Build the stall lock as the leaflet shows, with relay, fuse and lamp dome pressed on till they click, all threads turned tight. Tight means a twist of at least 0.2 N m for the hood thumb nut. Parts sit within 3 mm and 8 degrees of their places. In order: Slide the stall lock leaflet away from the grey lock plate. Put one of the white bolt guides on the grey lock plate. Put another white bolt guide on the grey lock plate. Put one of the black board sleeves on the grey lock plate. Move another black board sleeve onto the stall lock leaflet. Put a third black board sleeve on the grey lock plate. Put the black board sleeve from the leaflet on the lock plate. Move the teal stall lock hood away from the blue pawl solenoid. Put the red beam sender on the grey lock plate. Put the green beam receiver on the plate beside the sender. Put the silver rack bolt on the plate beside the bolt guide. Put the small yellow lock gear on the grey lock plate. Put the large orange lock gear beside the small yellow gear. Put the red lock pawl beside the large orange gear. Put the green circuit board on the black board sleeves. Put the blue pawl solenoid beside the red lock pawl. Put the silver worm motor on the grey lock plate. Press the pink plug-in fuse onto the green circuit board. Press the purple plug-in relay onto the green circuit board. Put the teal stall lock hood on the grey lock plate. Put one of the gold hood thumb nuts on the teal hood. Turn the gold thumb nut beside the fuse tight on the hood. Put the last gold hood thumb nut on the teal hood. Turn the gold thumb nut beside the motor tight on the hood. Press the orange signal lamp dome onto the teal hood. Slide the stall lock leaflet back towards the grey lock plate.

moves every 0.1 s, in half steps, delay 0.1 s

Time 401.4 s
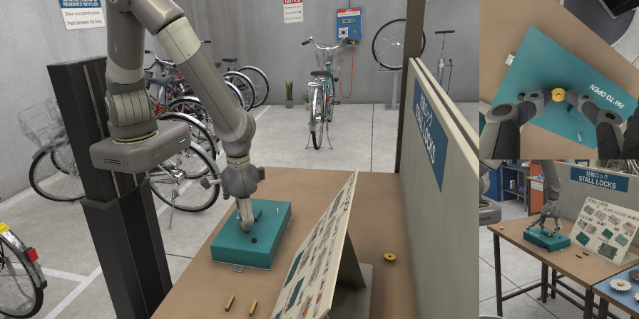C521 R492624456499600506482493598019t500477676i530622659m500519678r470622660e442471465

R500500500500594500500i500493506r500493505
R498500501500612500500i500495503r500494504
R498502501500614500500i500499501r500496503
R500502500500614500500
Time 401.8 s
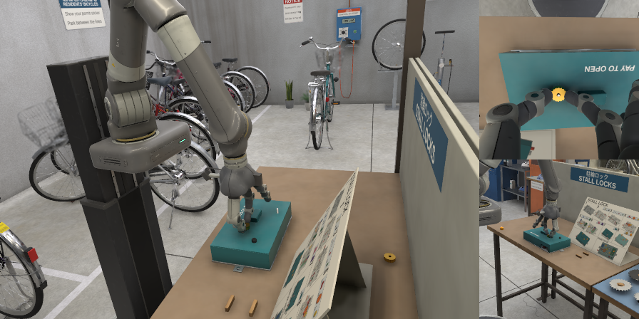C521 R492624456503600506549493587019t500477676i530614666m500519678r470613666e444469469

R501500502500614500500
R500500500500614500500
R500502500500614500500
R500502500500614500500
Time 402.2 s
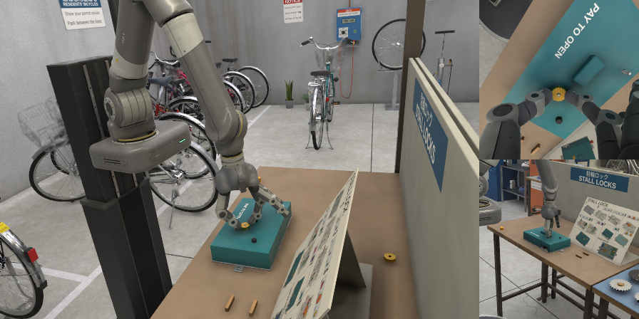C521 R492624456507600502598493517018t500477676i530616665m500519678r470612667e449467478

R500500500500616500500
R500500500498614501500e544500560
R500502500498614501500
R500502500498614501500
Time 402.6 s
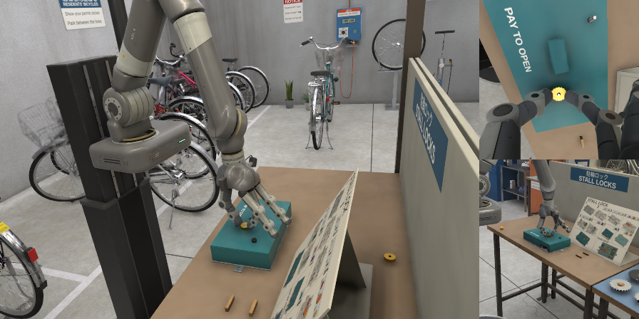C521 R492624456505600496576493435018t500478676i530616664m500519678r470612667e456466489

R500502500500614500500
R502502499500614500500
R502502499498614501500
R500502500498614501500
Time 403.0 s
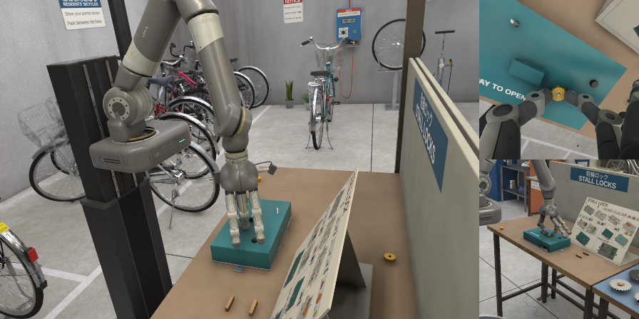C521 R492624456500600493498493400018t500478676i530616664m500518678r470612667e465468501

R499502498500614500500
R499502498500614500500
R499502498501614502500
R499504498501614502500
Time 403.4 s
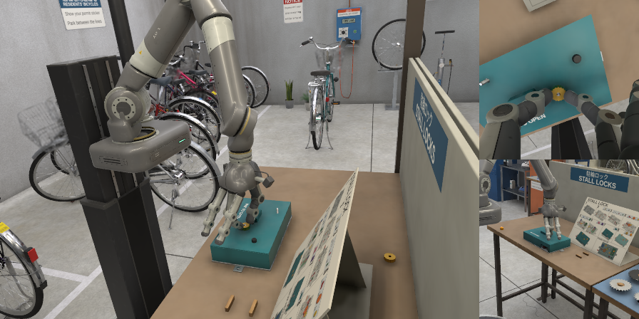C521 R492623456495600496421494439017t500478676i530616664m500518677r470612667e474474513

R499504498499614503500
R497504499498614501500
R498504501500614500500
R497504502502614499500
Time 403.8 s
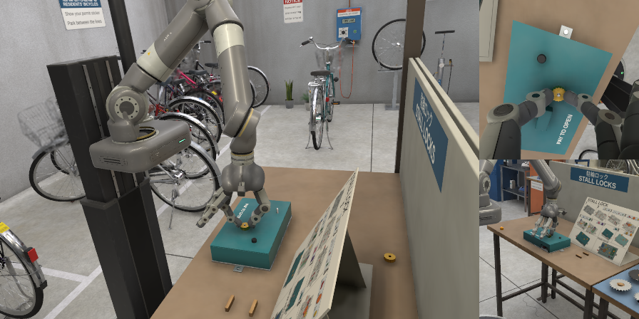C521 R492623456493600501403493521014t500480675i530616664m500517677r470612667e482482522

R498506501501606502500
R498508501501566502500t500503499i500501499m500496499
Ri500500499m500495499r500498501
Rt500504499i500499501m500494498r500496502
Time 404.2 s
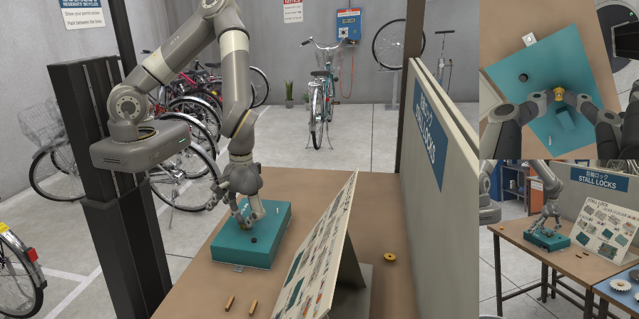C521 R492623456495600504434494575011t500482674i530616665m500515676r470612667e488490528

Ri500499500m500493498r500495503
R499506503t500504499i500502498m500492498r500496503
Rt500501500i500505496m500497499r500502499
R498504501502492499500t500494501i500506495m500505501r500511492
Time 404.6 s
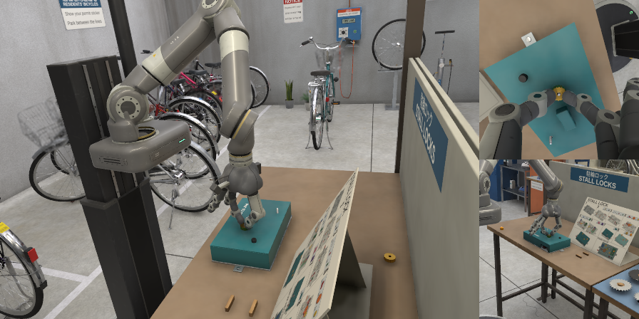C521 R492623456495600505434493574009t500483674i530610669m500515676r470607670e488490528

R498504501501456502500t500489502i500513489m500511502r500516489
R497504502501416502500t500488502m500512502r500514489
R498502501500398500500t500489501i500510492m500510501r500509493
R498500501500404500500t500495500i500508494m500504500
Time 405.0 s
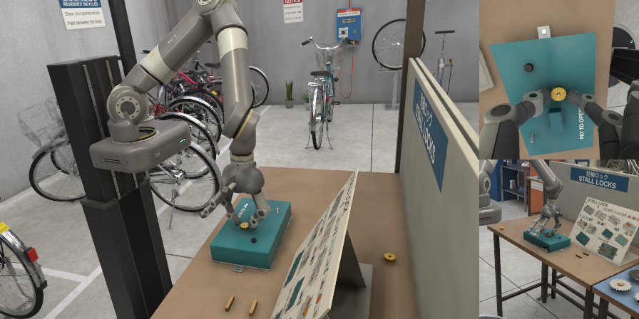C521 R492623456494600503409493540028t500474676i530616664m500525678r470622659e485487525

R498504501500442500500t500499500i500507494m500501500
R500508500500482500500m500499500
Ri500503497
hold
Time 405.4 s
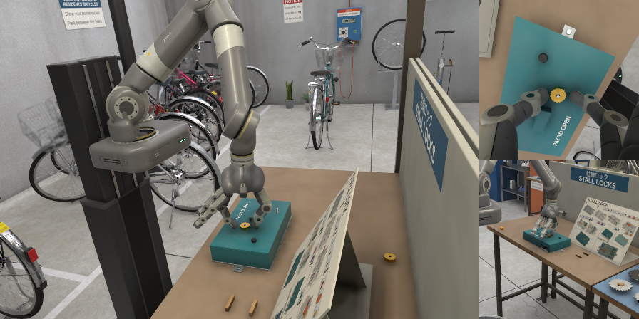C521 R492624456493600500400493505033t500471676i530624658m500527678r470625657e482482521

hold
Rt500505500m500495500
hold
Rt500505500m500495500
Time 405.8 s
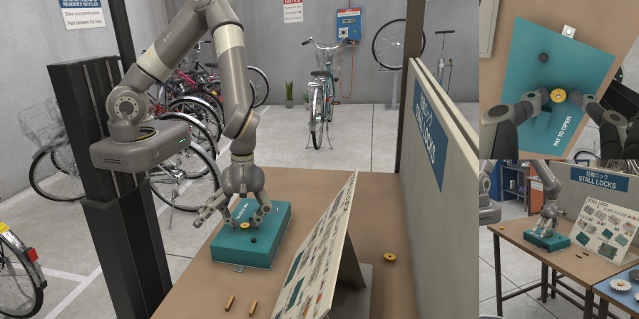C521 R492624456493600500400493506029t500473676i530625657m500525678r470625657e482482521

Rt500505500m500495500
Rt500499500m500495500
Rt500501499m500498499
Rt500510496i500496503m500486494r500498502
Rt500520492i500493506m500473487r500494505
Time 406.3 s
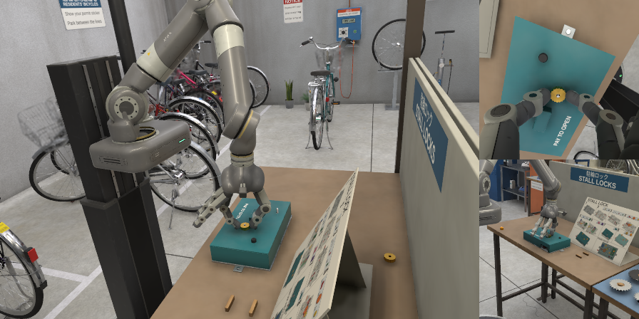C521 R492624456493600500400493506023t500474676i530625657m500520679r470625657e482482521

Rt500526489i500493506m500465482r500492507
Ri500492506r500492507
Rt500522491i500492506m500471486r500492506
Rt500511496i500492506m500477489r500492506
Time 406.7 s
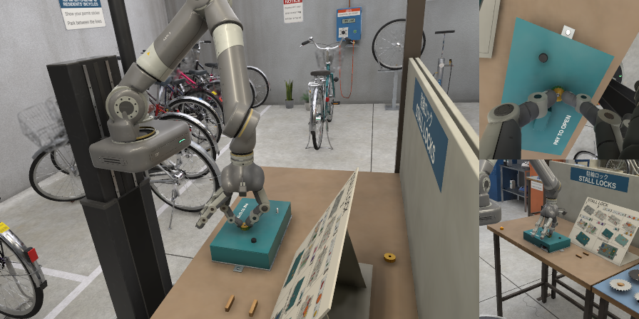C521 R492624456493600500400493506005t500486672i530616664m500514676r470617664e482482521

R501510502501514502500t500511496i500492505m500476488r500494504
R501512502501544502500i500492505m500475487r500494504
R501514502500556500500t500512495i500492505m500474486
R501514502500548500500t500513495i500492505m500473486r500495503
